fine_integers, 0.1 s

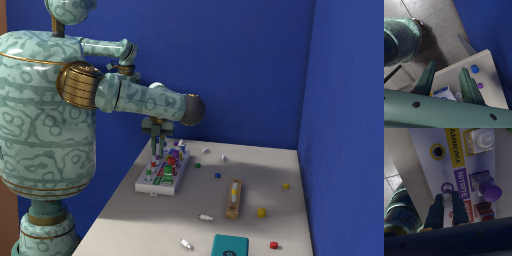R 394 -8 76, 0 0 -100, 78 -62 0, 15. L 400 301 176, 0 1 -100, 98 21 0, 40. Base. Camera -371 -1536 731, 48 82 -31, 87 -49 5
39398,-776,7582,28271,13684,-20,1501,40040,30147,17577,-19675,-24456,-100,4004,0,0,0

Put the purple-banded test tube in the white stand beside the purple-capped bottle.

39439,-764,7439,28276,13683,-35,2801,40061,30146,17564,-19674,-24453,-99,4404,-6,-6,-3
